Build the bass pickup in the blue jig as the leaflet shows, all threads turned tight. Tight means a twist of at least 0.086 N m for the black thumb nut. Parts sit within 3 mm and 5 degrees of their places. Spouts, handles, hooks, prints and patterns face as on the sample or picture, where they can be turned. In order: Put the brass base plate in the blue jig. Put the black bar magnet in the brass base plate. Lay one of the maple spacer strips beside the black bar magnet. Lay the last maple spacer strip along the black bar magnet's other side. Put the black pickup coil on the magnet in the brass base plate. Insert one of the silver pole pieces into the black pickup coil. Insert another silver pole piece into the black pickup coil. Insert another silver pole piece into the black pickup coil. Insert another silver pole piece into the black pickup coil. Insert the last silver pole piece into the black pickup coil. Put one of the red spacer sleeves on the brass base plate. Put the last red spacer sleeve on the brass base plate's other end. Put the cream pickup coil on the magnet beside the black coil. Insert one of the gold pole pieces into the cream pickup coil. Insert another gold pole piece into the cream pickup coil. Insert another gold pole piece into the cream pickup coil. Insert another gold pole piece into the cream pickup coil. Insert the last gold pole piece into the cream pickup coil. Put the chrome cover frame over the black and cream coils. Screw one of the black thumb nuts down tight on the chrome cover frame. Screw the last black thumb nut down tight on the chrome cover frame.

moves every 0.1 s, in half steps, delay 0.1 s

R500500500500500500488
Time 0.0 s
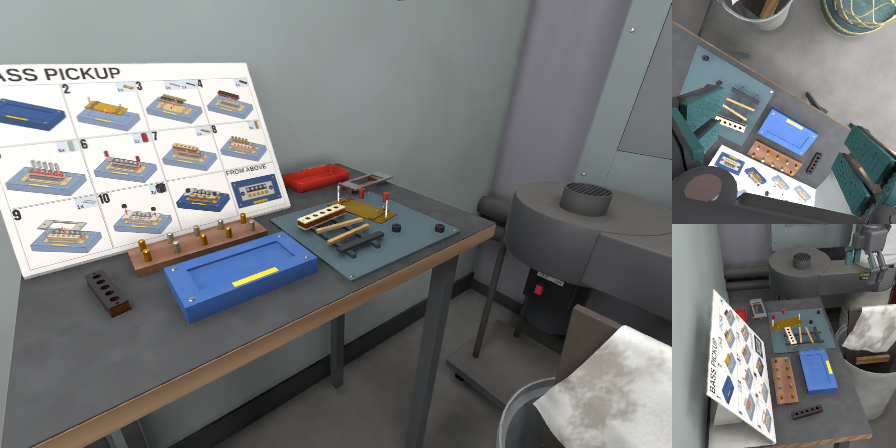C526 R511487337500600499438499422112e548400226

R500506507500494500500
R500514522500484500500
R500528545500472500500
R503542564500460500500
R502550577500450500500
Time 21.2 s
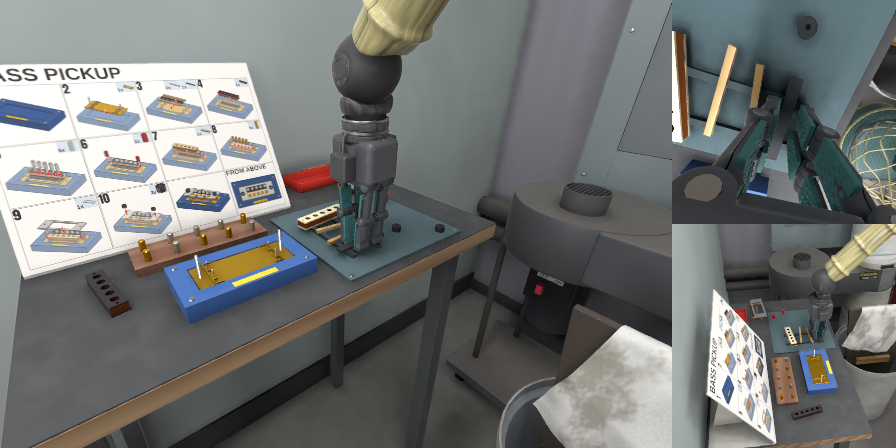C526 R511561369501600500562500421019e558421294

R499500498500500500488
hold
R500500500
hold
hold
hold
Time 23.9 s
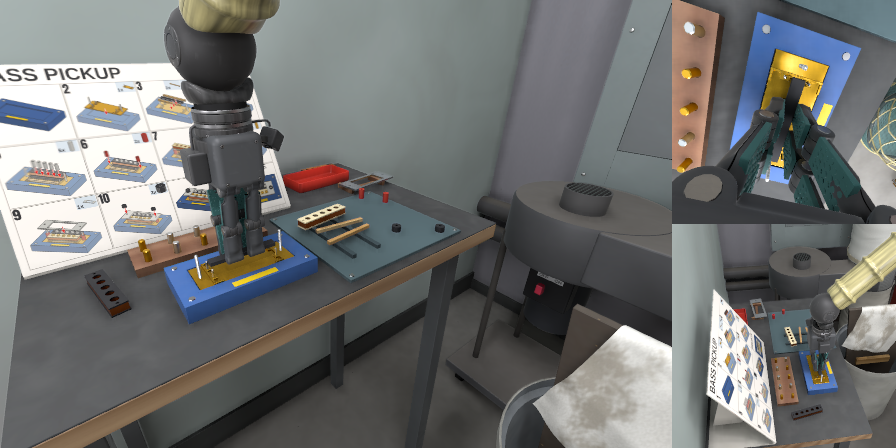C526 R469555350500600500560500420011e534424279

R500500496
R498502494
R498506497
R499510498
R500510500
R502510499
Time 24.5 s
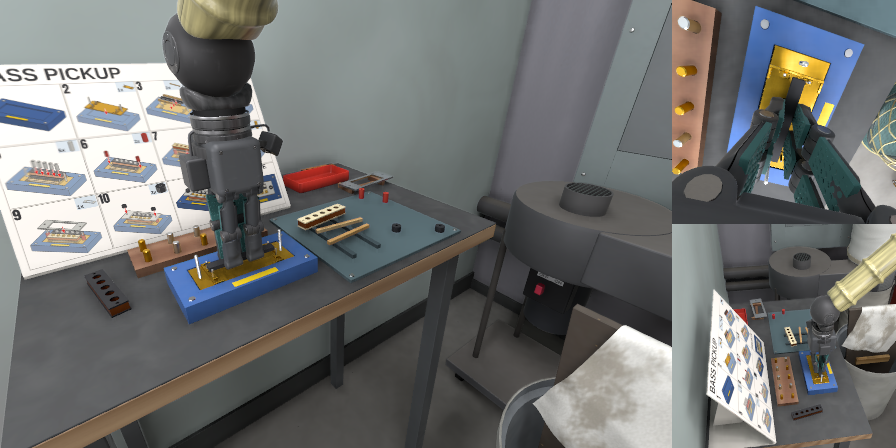C526 R469557349500600500560500420011e533424279

R500506500
R501502502
R499500503
R498500501
R496500500
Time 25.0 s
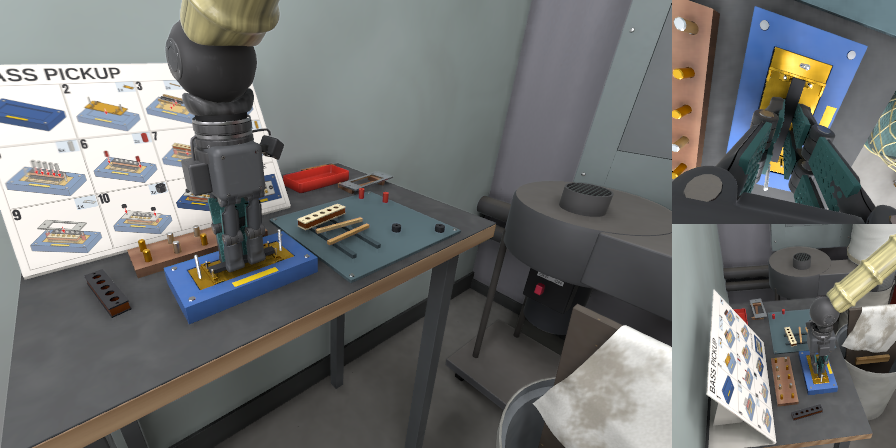C526 R469558350500600500560500420011e533425279

R496502498
R498502497
R500500496
R501500497
R502502499
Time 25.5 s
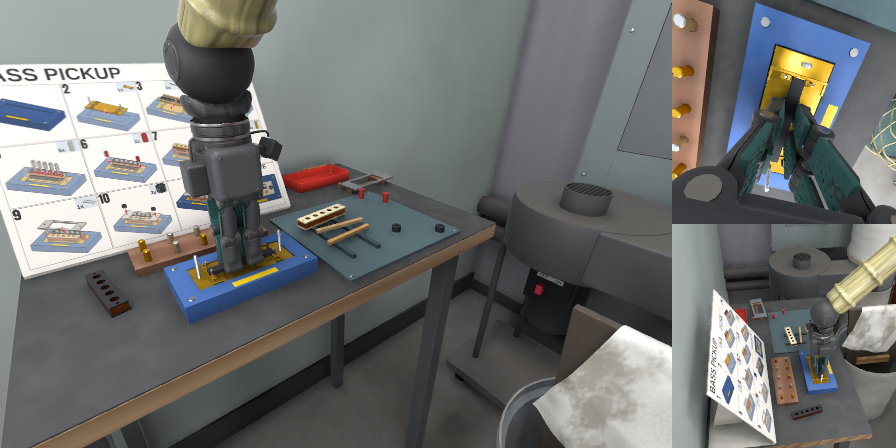C526 R469558349500600500560500420011e532425279

hold
hold
hold
R502500499500500500510
R502500499500500500504
hold
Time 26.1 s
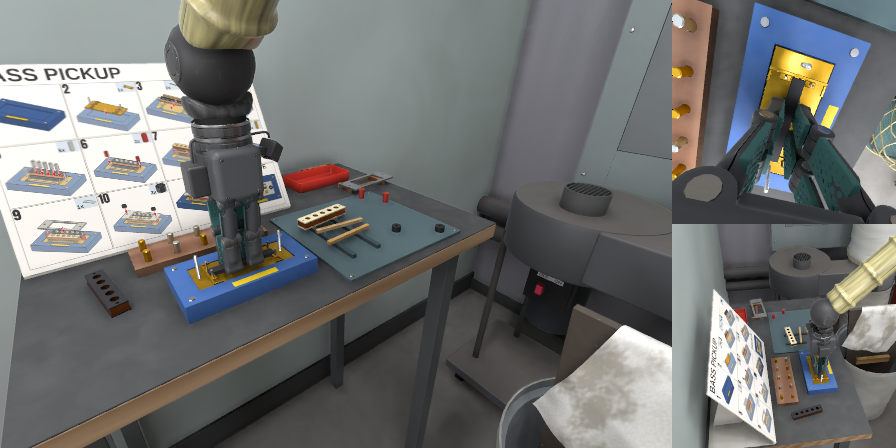C526 R469559349500600500560500420016e533425280

hold
hold
hold
R500492500
R500476500
R509458506
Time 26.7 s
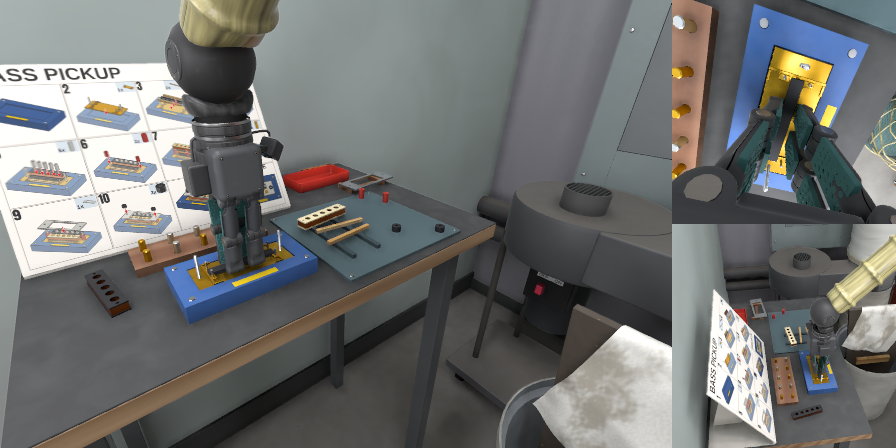C526 R469558350500600500560500420015e533425279

R528444518500498500500e529476493
R550450534500496500510e541476505
R565470546500494500500e550482523
R574488553500494500500e552490533
R578496555500494500500e551494536
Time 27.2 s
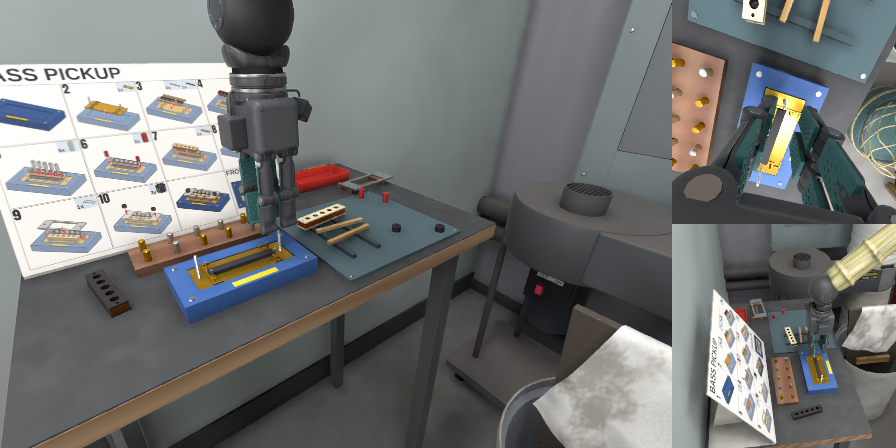C526 R481547358500600500562500422025e542419280

R577498553500494500500e550498537
R578502555499494498500e547500536
R573514551499494498500
R565530546500494500500
R547538532
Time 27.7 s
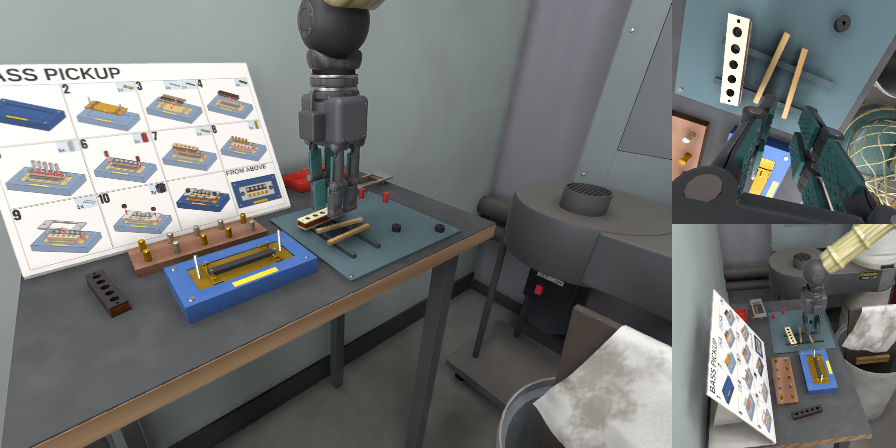C526 R502549372500600499567500425026e556419291

R521538515502498499500
R504528502
hold
hold
hold
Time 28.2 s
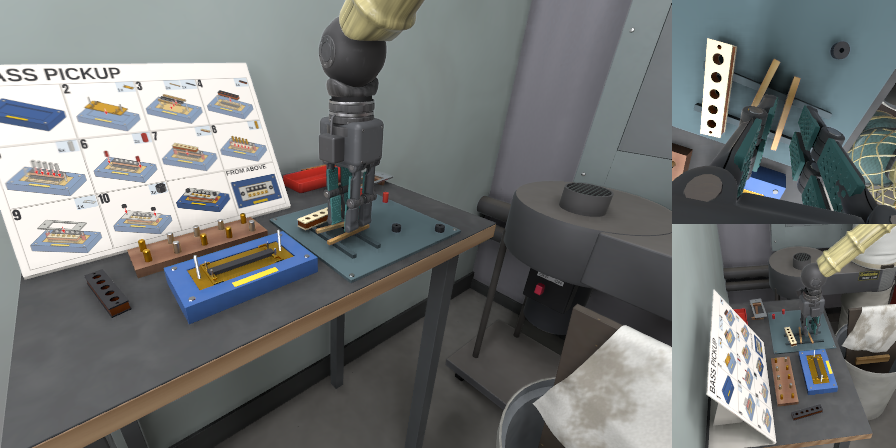C526 R506556375500600500568500427025e559422297

hold
R499510498500500500491
R501520497
R501522497
R499520498
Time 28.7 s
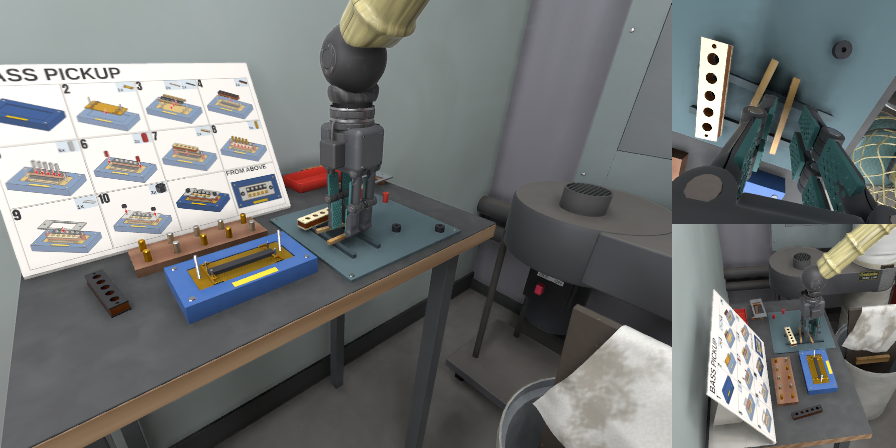C526 R507559375500600500568500427026e558423297

R500512500
R500504500
hold
R499500498500500500483
hold
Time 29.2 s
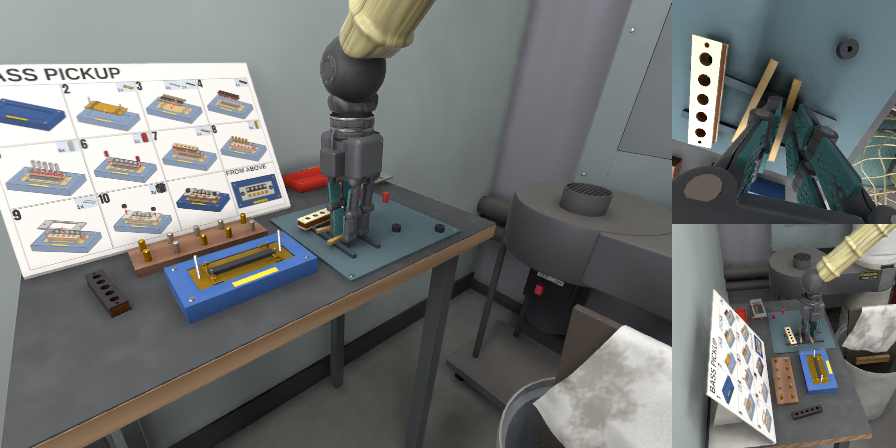C526 R507561375500600500568500427013e558424299

hold
hold
R500496500
R499482498
R497466495
R484448482503502501500e496474464
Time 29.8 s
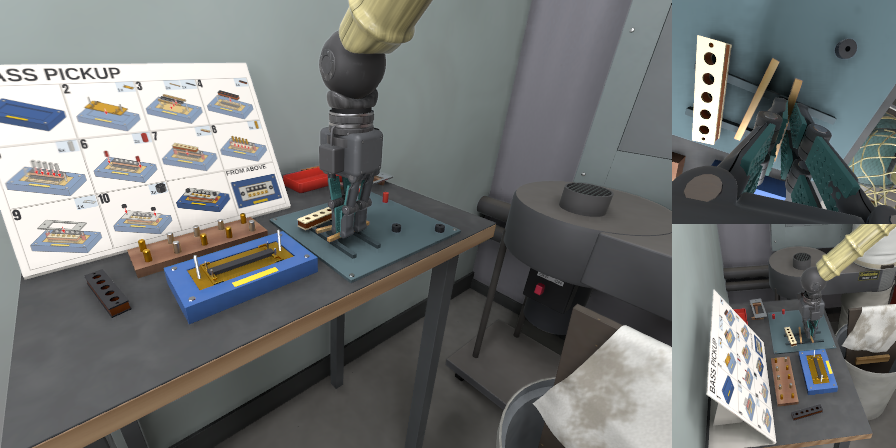C526 R506559375500600500568500427006e558424298

R467440467504504502500e489470450
R447452451504506502500e480472446
R435474442505506504500e467480448
R430490438505506504500e461484449
R430498435505506504500e459490450
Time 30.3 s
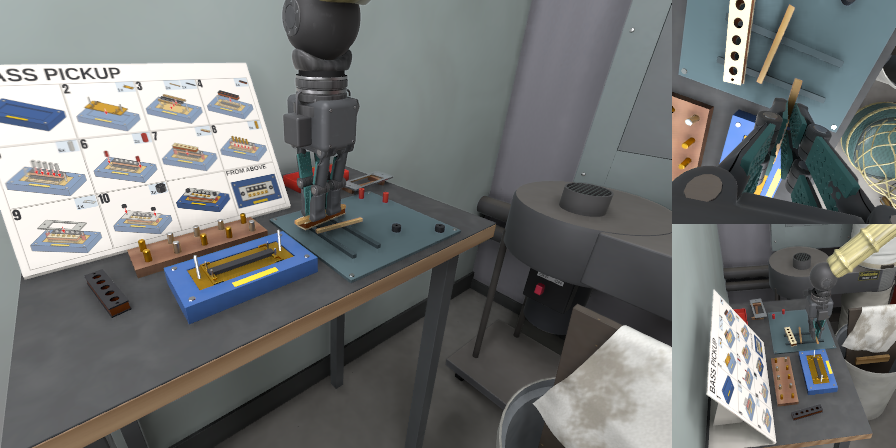C526 R494548364498600504564505424006e554417285

R429500436506506506500e459492450
R430504438504506507500e459496450
R435514442504506507500e460502459
R447524451503504505500
R470530472
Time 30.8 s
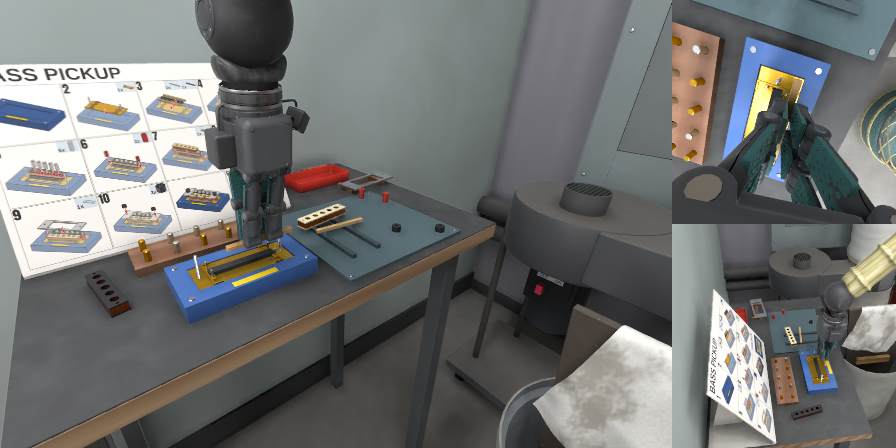C526 R475550347493599509560511421006e541416272

R490532492
R500522500500500500500
hold
hold
hold
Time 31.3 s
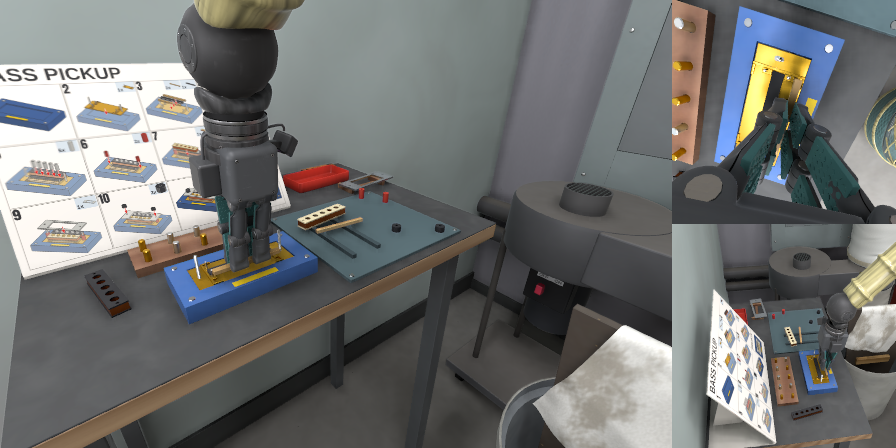C526 R472555345493599510559512420006e537418272

R501500502
R498502501
R497502499
R497506499
R500508500
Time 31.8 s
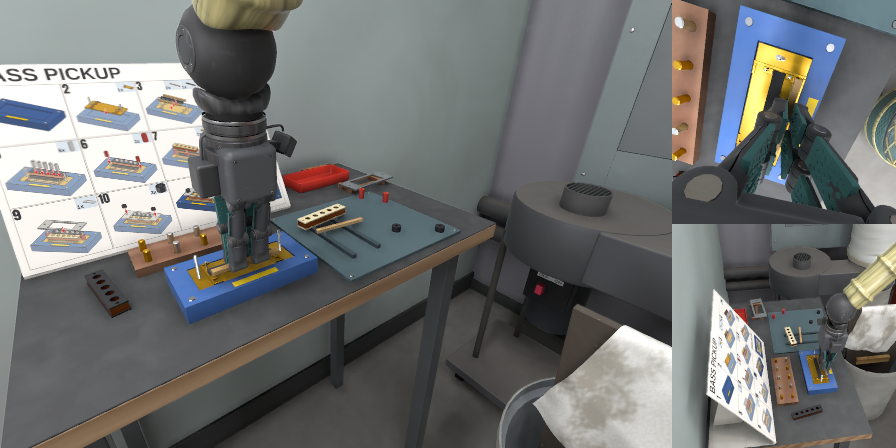C526 R472555345493599510559512420006e537418272

R500510500
R502508499
R502504499
R503502498
hold
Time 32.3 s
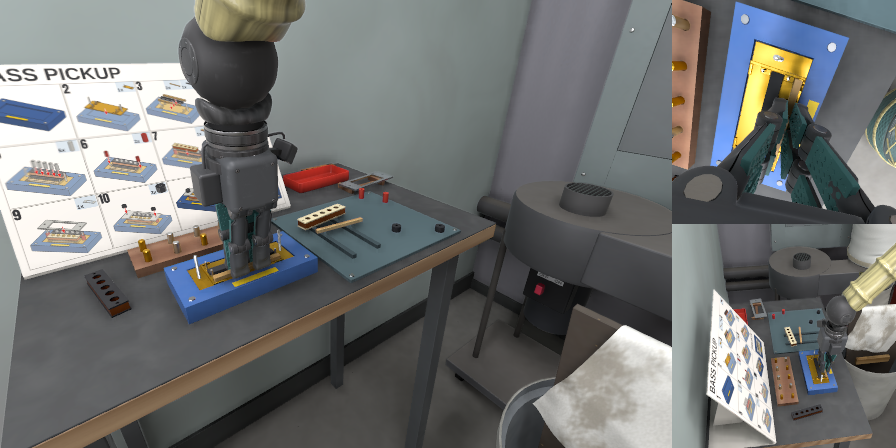C526 R472558345493599510559512420006e536419273

R501500497
R500500496500500500500
hold
R497500495
R496502498
R499504498
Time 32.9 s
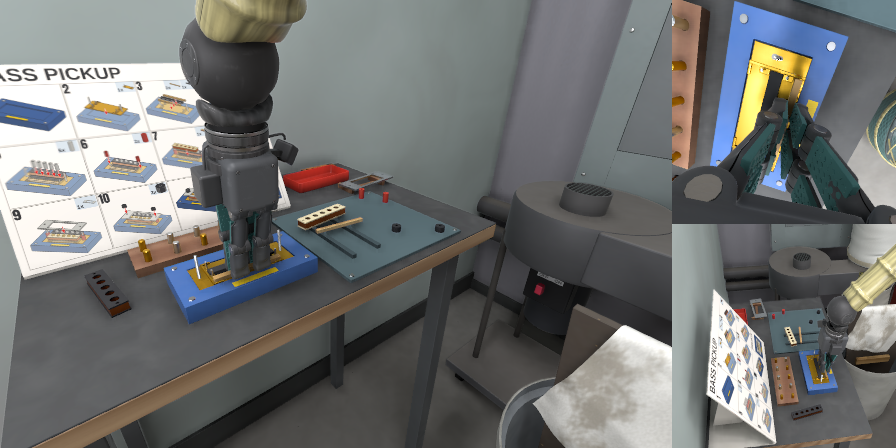C526 R472558345493599510559513420006e536419272

hold
R502502499
hold
hold
R500500500
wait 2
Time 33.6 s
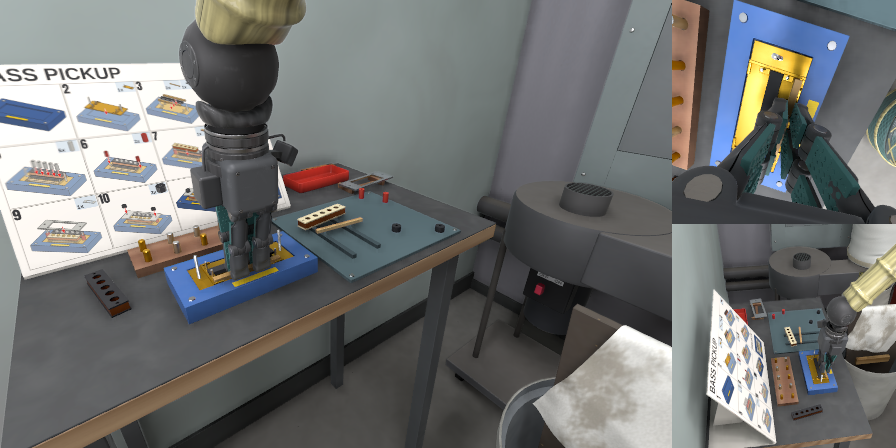C526 R472558345493599510559512420006e536419273

hold
R500500500500500500510
R500500500500500500507
hold
hold
R499494498
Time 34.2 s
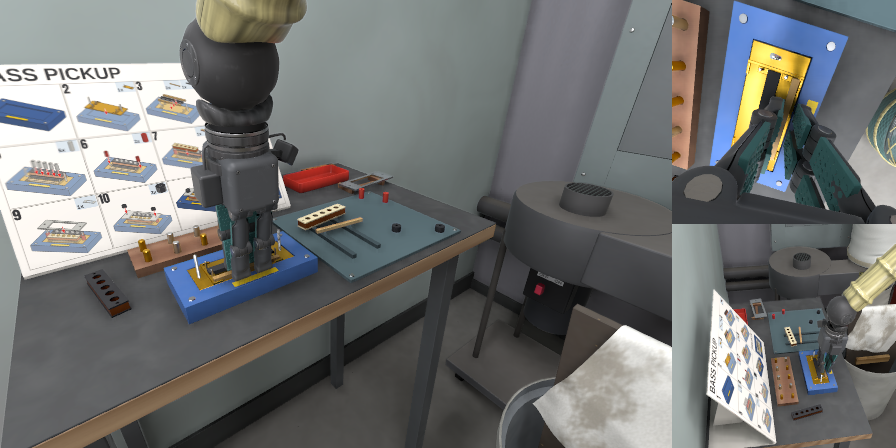C526 R472558345493599510559512420013e536419273

R499480498
R505462504
R516446518499502498500
R531450537496504498500
R547470558495504496500
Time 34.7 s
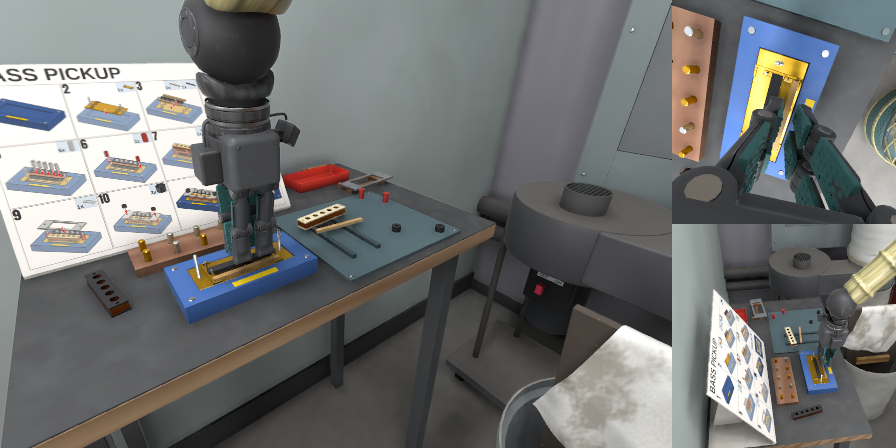C526 R474550347493599510559512420013e540416271

R557490575493504497513e530508547
R561500580493506497500e527516554
R559500578495506496500
R561500577495506496500
R560506576495504496500
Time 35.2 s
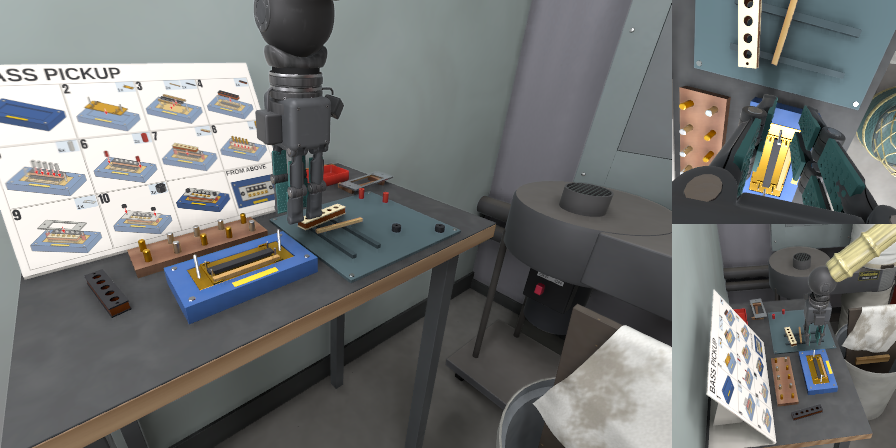C526 R489547366496600504555506417026e549418284

R557518575495504496500
R546526561497504495500
R528532537e495524529
R510528512e490516514
R503514501500502500500e493508504
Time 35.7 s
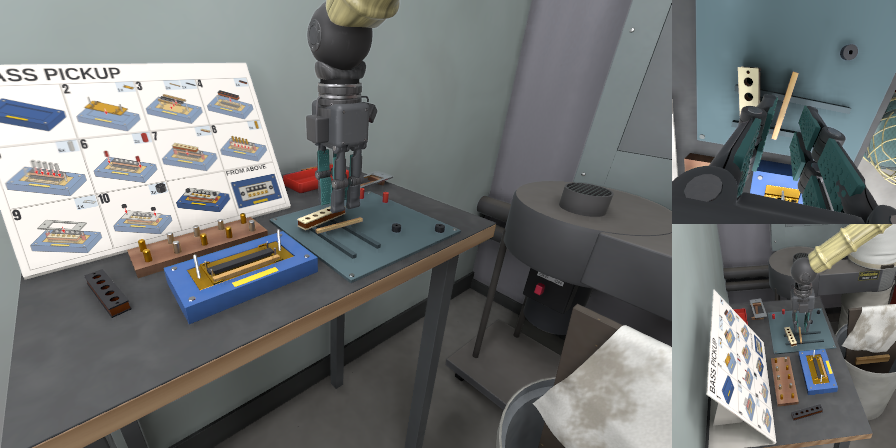C526 R503552383500600500552500415026e554425297

Re496502500
hold
hold
R499500498502500499488
hold
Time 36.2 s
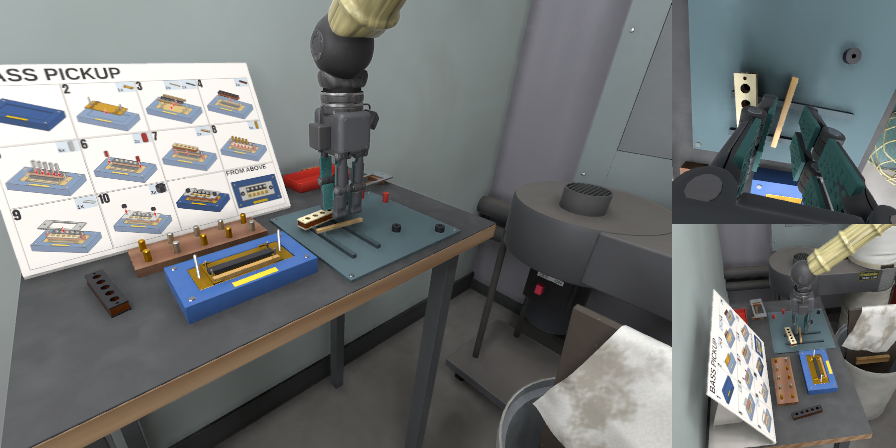C526 R503554384500600500551500414026e553426298

hold
hold
R499504498
R499516498
R499526498
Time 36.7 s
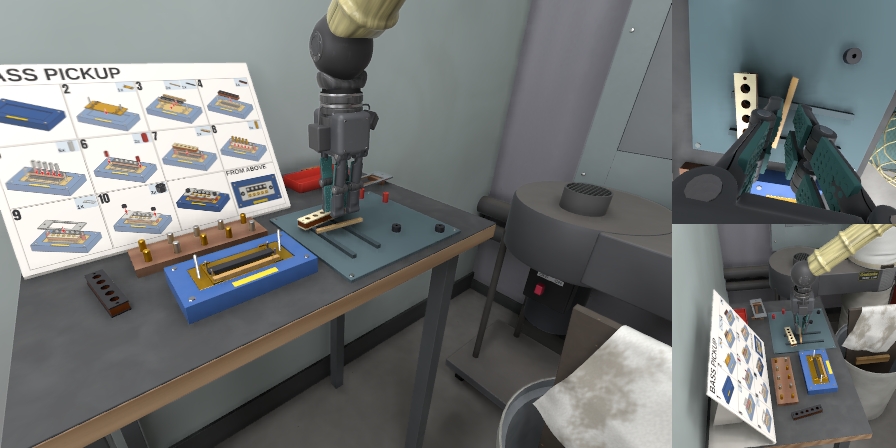C526 R503555384500600500551500414014e552427298

R499530498
R499524498
R499514498
hold
hold
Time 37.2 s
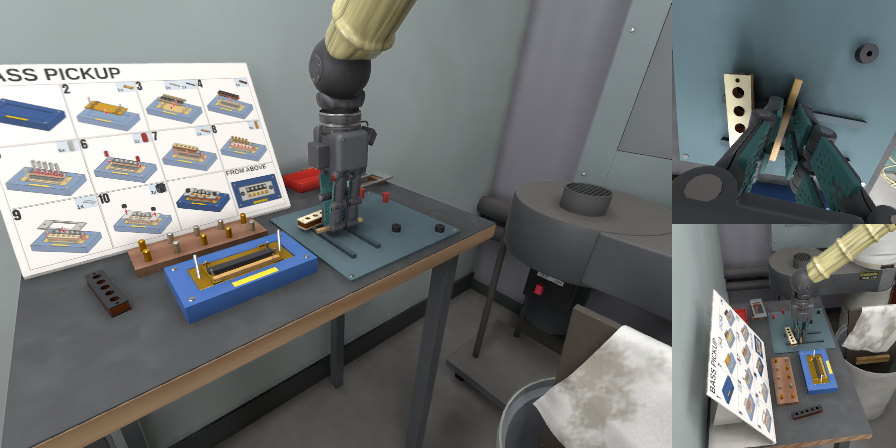C526 R503561383500600500551500414014e551429300

R500498500500500500486
hold
hold
hold
R499494498
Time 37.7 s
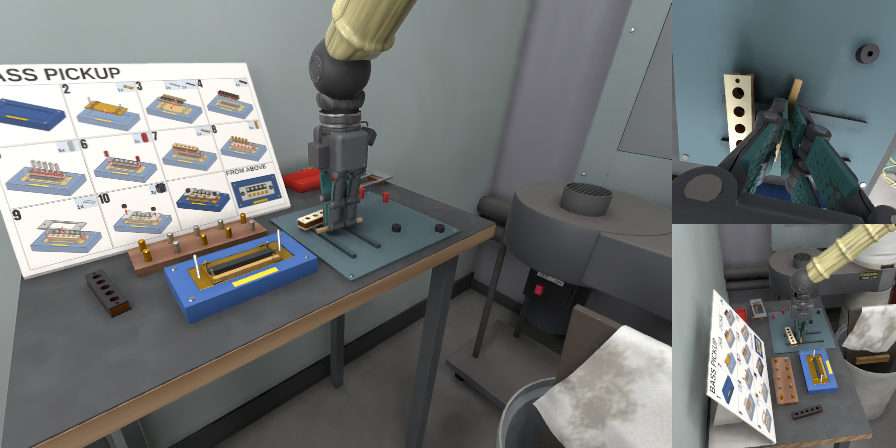C526 R503561383500600500551500414006e551429300

R497476495
R484462486498498501500
R460458466496496498500
R436464448495496496500
R422478438494494494500
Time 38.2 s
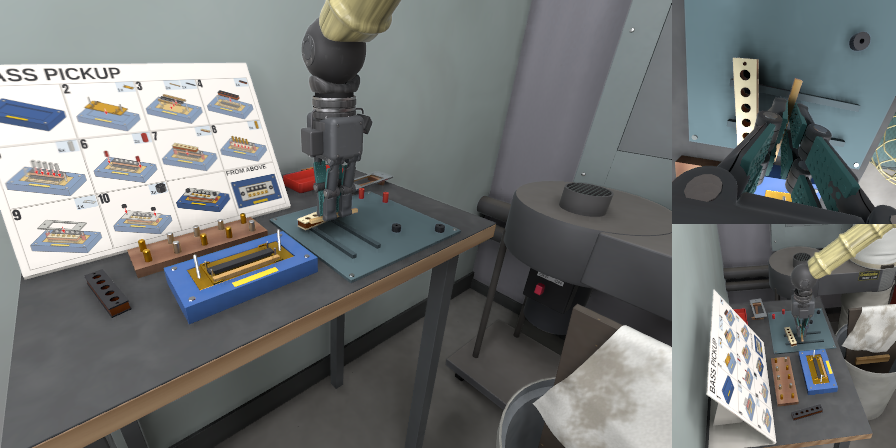C526 R499555380500600499553499415006e551427297

R420492435494494494500e448506467
R419500436493494497500e447510470
R419504436493494497500
R422504438493494497500
R432506446493496497500
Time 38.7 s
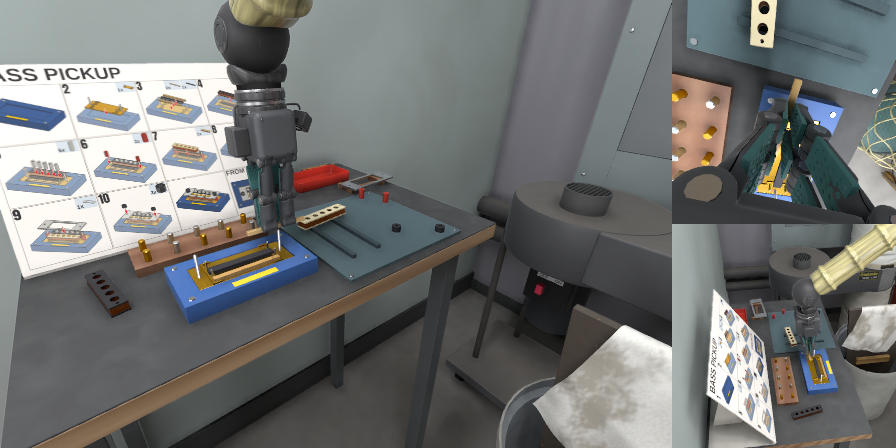C526 R477552363505600494557492418006e537428288

R452514462496498498500
R473516477497498499500
R490510492
R499502498
hold
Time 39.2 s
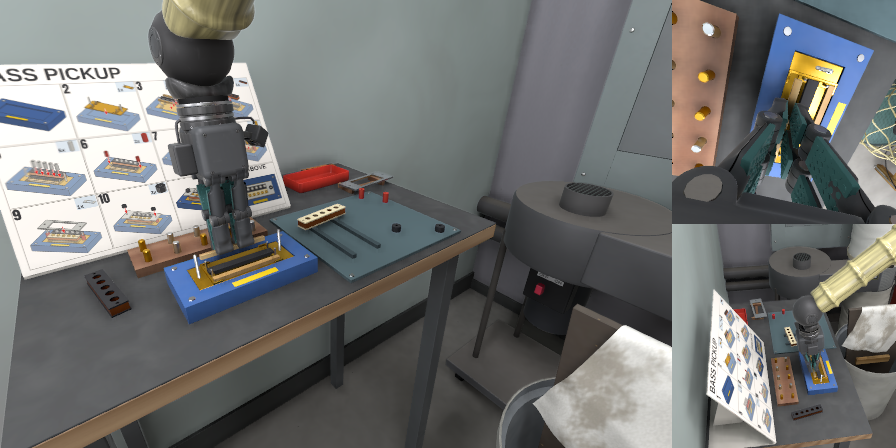C526 R465555354507599490559488420006e530431285

hold
hold
R503502501
R503504501
R503506501
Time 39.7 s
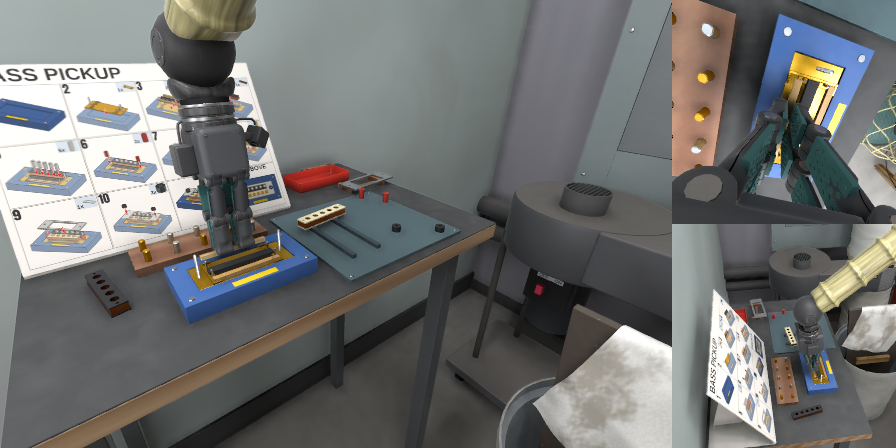C526 R466555354507599490559488420006e530431286

R502506499
R500508500
R499508498
R499508498
R500506500
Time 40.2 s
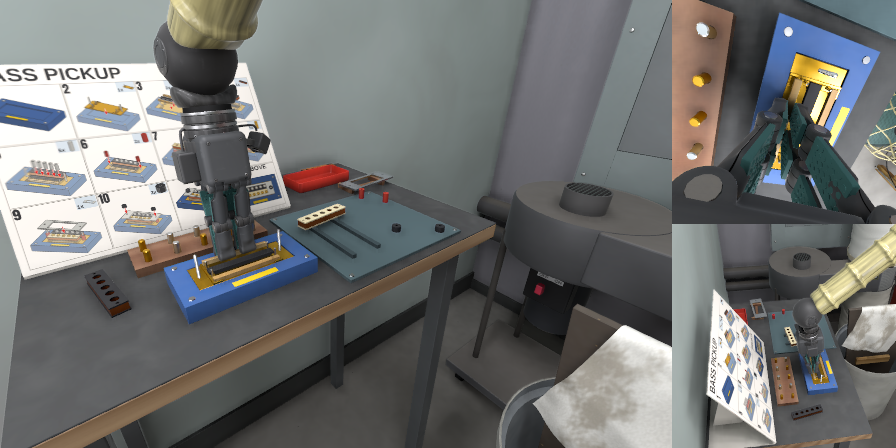C526 R466557354507599490559488420006e530432286

R501504502
R502504503
R500504504
R499504503
R497504499
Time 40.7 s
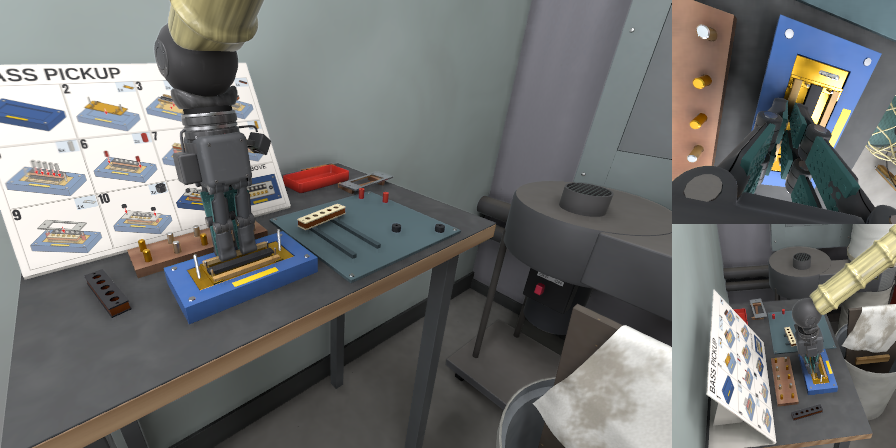C526 R466558355508599490559488420006e530432287

R496504498
hold
R498506497
R499508498
hold
hold
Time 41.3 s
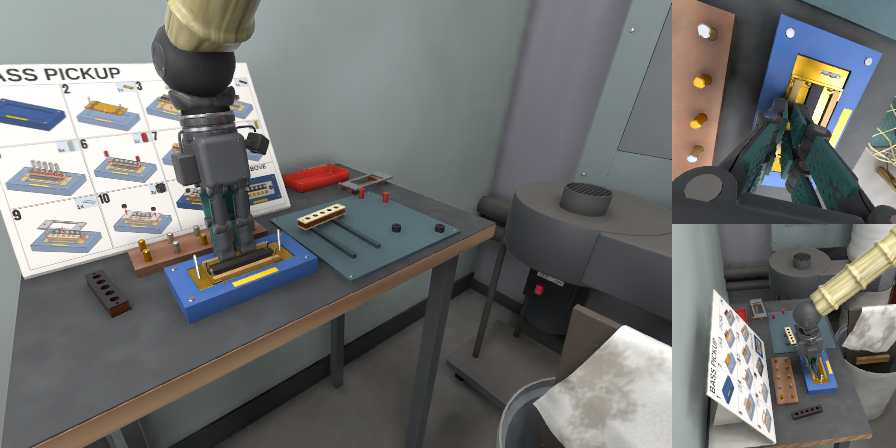C526 R466558355508599491559488420006e529433286

hold
R501504497
R501498497
hold
R499496498
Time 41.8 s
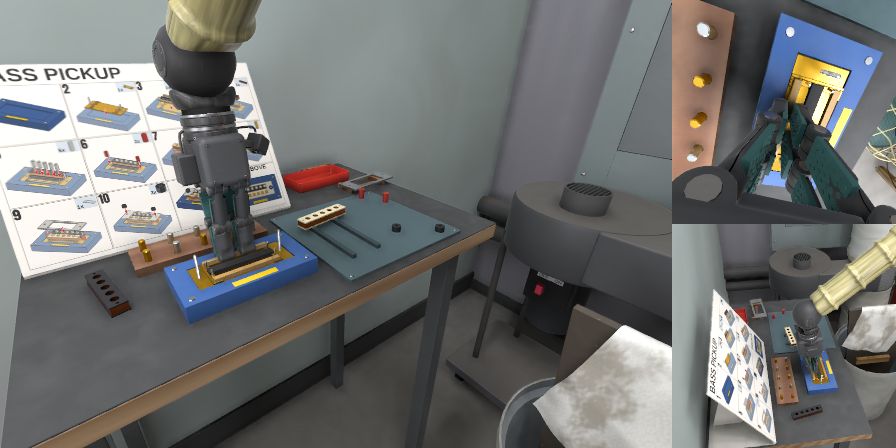C526 R466558354507599491559488420006e529432286

R498498497
R498502497
hold
R500502500e493502497
R498502501
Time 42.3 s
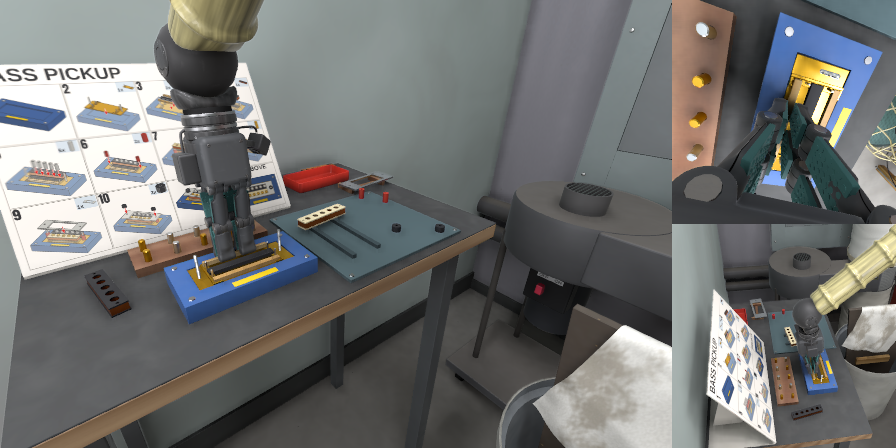C526 R466558354507599490559488420006e530432287

R497502502
R496504500
R496502498
R495500496
R497502495
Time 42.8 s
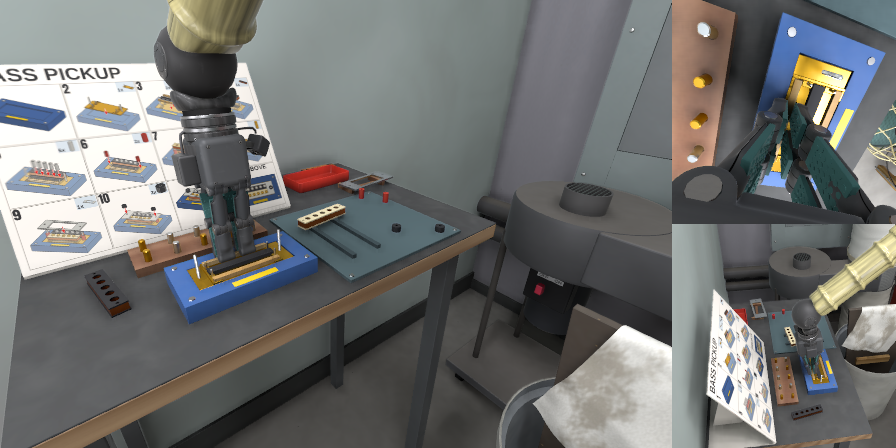C526 R465558355507599490559488420006e529433286

hold
R498504497
R499504498
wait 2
R498504497
R498500497
R498496497
R500494496
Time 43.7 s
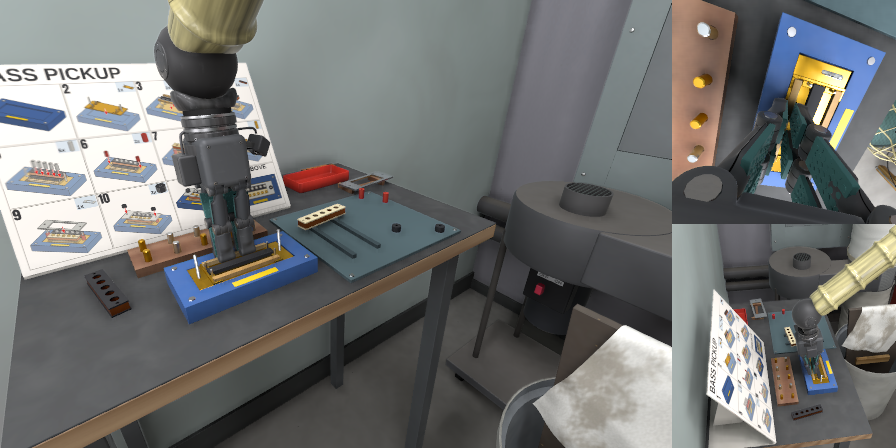C526 R465558355507599490559488420006e529433286

R498494494
R498498494
R498500497
hold
R500502500
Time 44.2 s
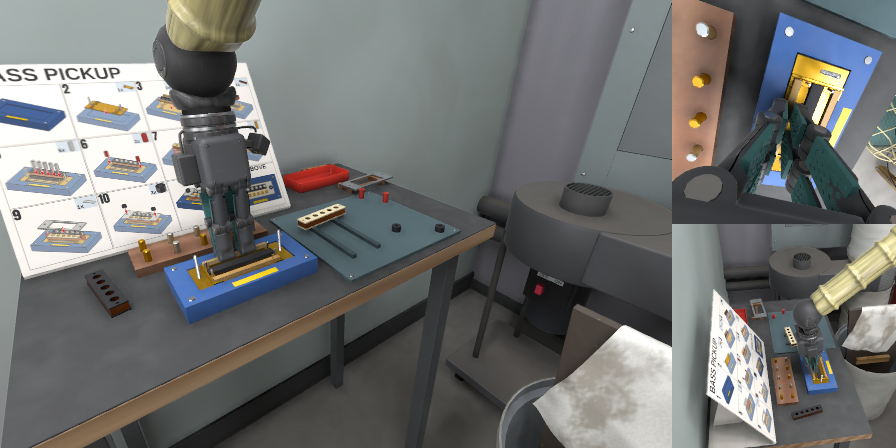C526 R466558354507599491559488420006e529432286

R498502501
R496502500
hold
R493500497
R495502496
R494502494
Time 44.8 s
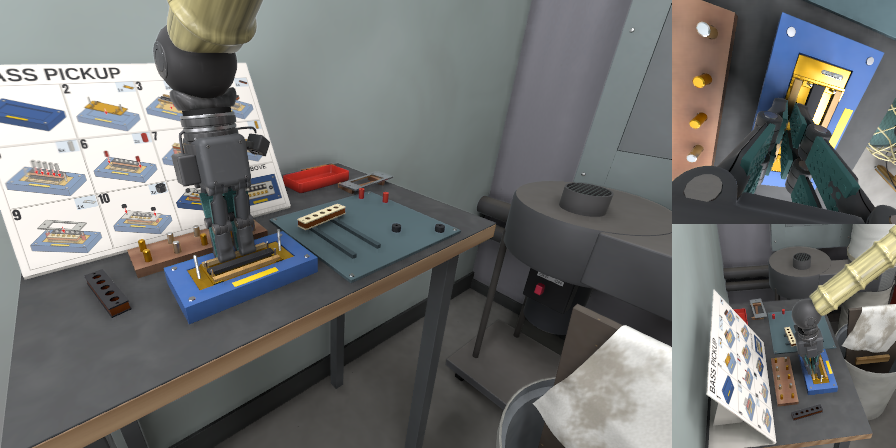C526 R465558355507599490559488420006e529433286

R497504495
R498504497
hold
hold
R499500498
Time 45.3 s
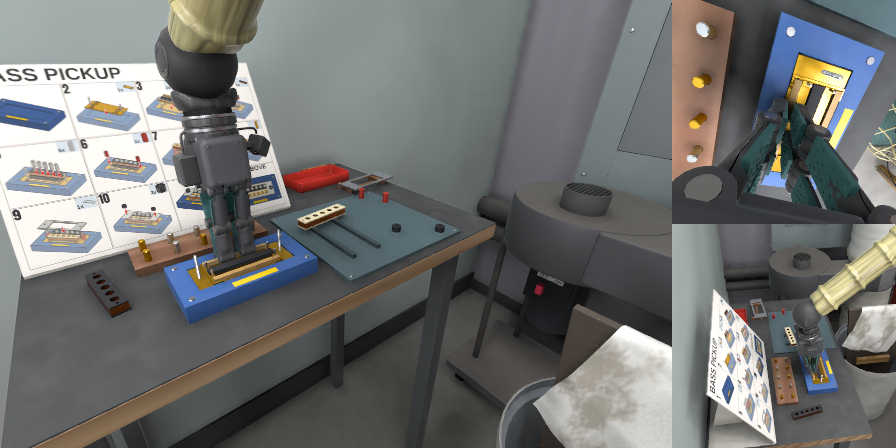C526 R466558354507599490559488420006e529433286

hold
hold
hold
R500500500
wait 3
R499500498500500500510
R499500498500500500507
hold
R502502499
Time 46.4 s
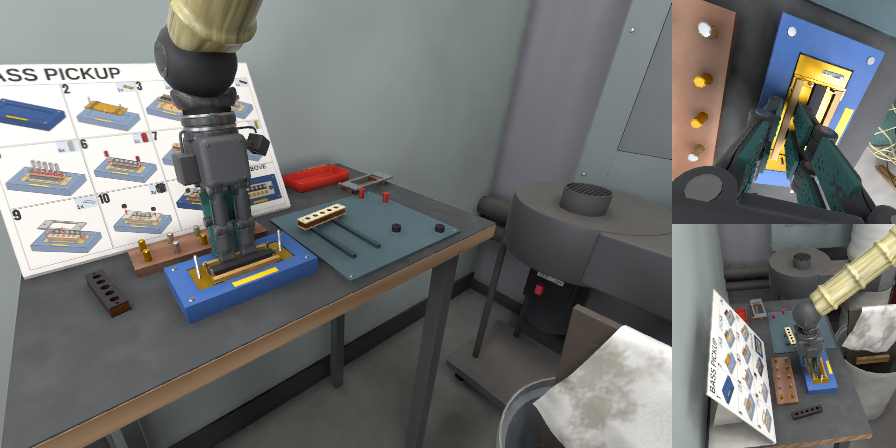C526 R465558355507599490559488420013e529433287

R502498499
R499486498
R492468495
R474450486503496501500
R451444475504492502540
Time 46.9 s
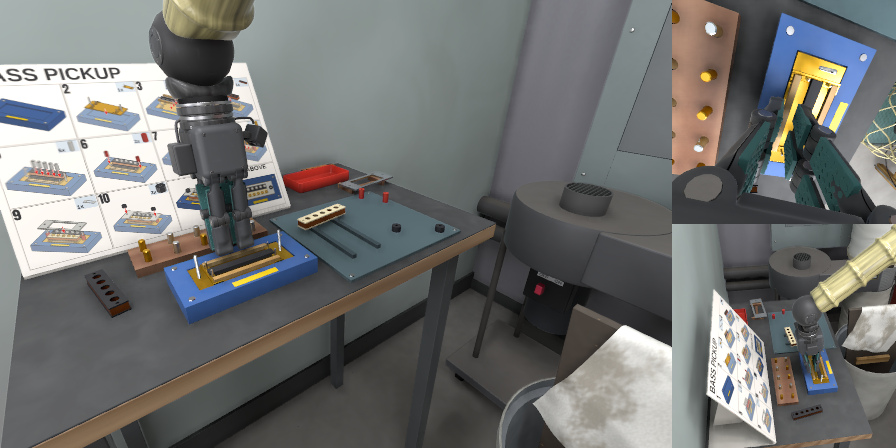C526 R464553354507599490559488420013e530431286

R428458465505490504540
R416478461505490504540
R409494458506488506540e457516470
R409502458506488506540e455522470
R410512455504488507540e453528475
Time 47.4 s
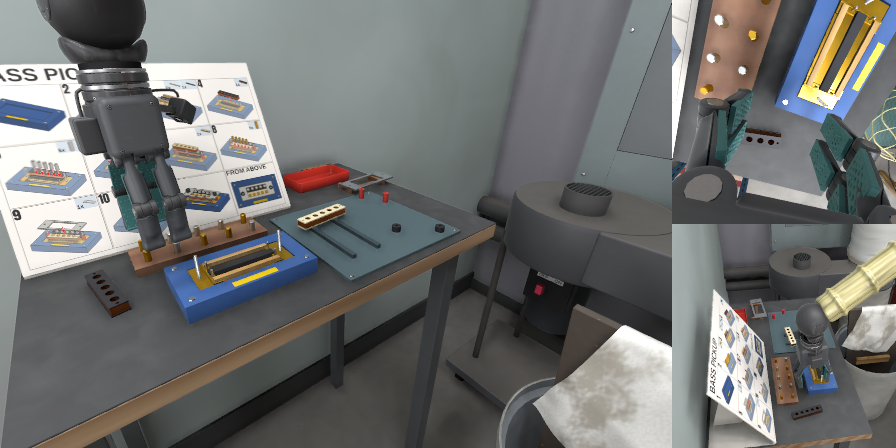C526 R443546344504600496567494426082e523431277

R413524461504488507517e455532481
R431548470505490504500
R453568478504494502500
R475564487
R492546495
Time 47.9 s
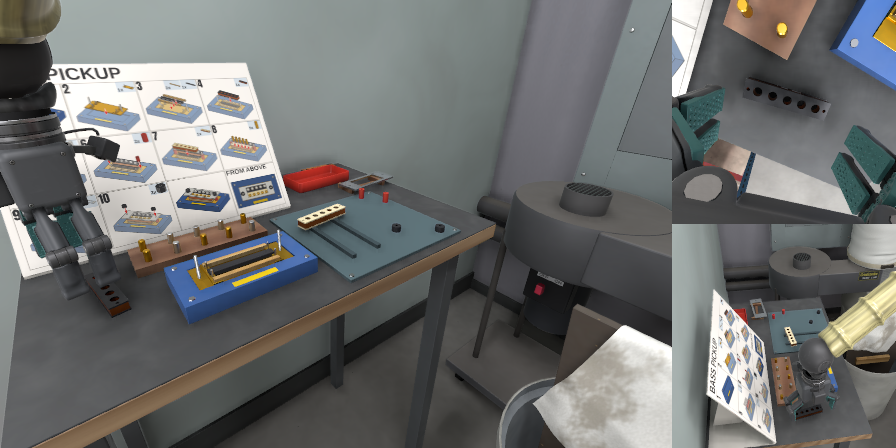C526 R424557336501600500573499432112e510441273

R500522500
hold
hold
hold
R502506499
R502514499
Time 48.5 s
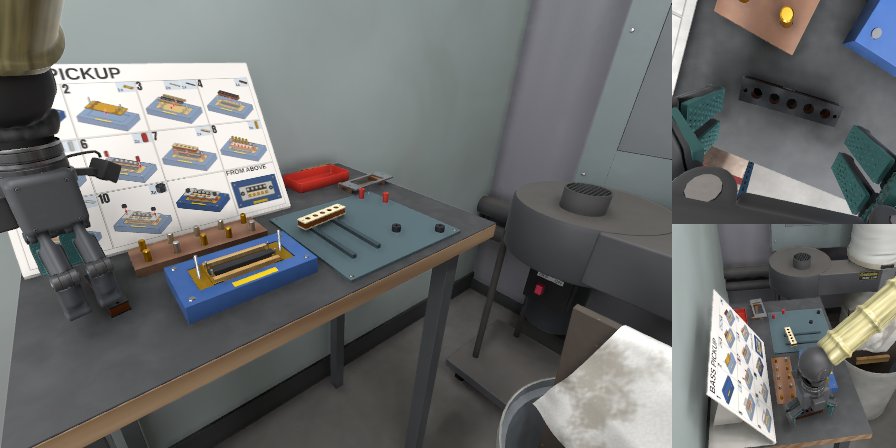C526 R424562336500600500573500432112e508444274

R502518499
R502514499
R502508499
R500504500501500502480
hold
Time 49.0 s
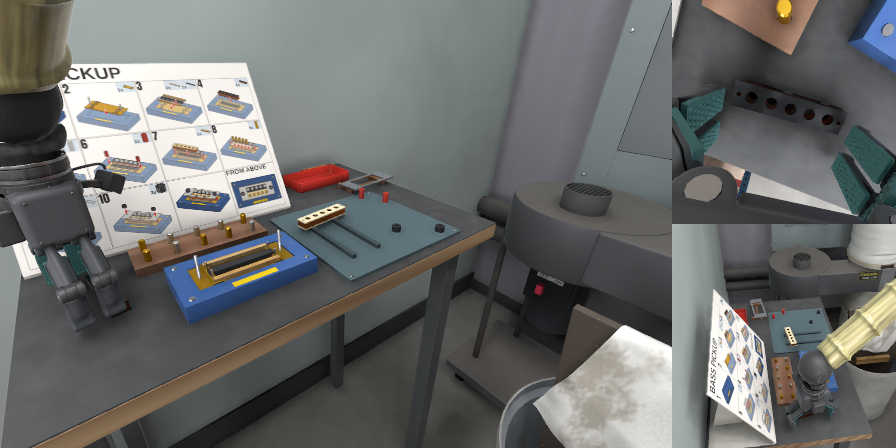C526 R424566336500600500573500432112e508445275

hold
hold
R500496500
R500482500500502500493
R503464501500504500504
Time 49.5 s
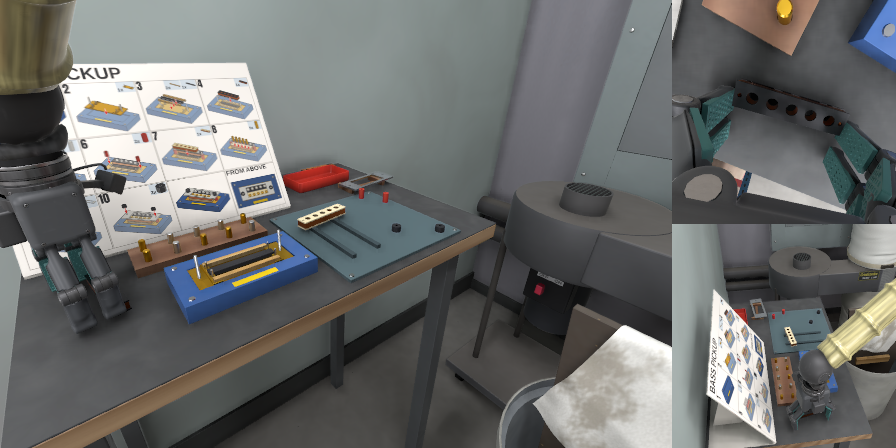C526 R424565336500600500573500432097e508445275

R513444506500516500500
R527430513500532500500
R546436523500556500500e517462470
R559454529500574500500e512468466
R564474533500582500500e506476472
